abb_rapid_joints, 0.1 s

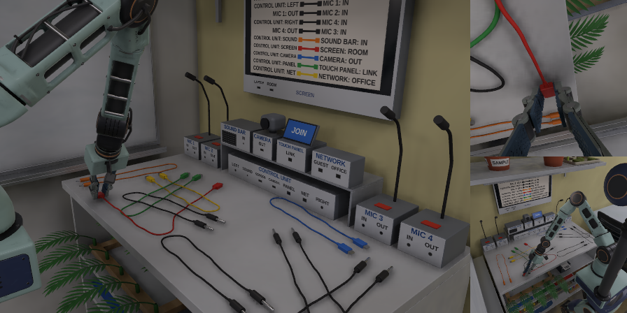R joints 3 50 43 121 -37 1 -29, 372 381 847, 2 57 -82, -100 3 -1, 19. Torso joints 368. Base. Camera -4 -707 1309, 59 74 -32, 78 -62 0
MoveAbsJ [2.9,50.3,42.7,121.4,-36.6,0.6,-28.9], vmax, fine, tool0;
g_MoveTo 18.9;
Set_torso [368.1];
Set_base [0.0,0.0,0.0];

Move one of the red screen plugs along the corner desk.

MoveAbsJ [2.0,50.3,41.6,121.6,-36.4,-0.4,-28.6], vmax, fine, tool0;
g_MoveTo 0.4;
Set_base [-0.2,-0.2,0.0];
